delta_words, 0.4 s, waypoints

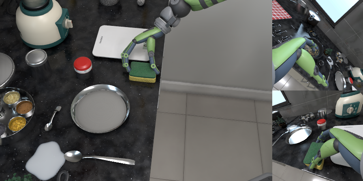R 24 824 718, -8 72 -68, -99 0 11, 84, tips 16 -10 143, 23 89 144, 6 89 144. L -9 616 100, -34 42 84, 83 -28 48, 118, tips 15 27 141, 23 -110 144, 6 -110 144. Camera 851, 0 80 60, 100 0 0

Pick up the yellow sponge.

R left 1 up 8 near 2 close 17t500505501i500496499m500497500 L right 0 tipaway 0
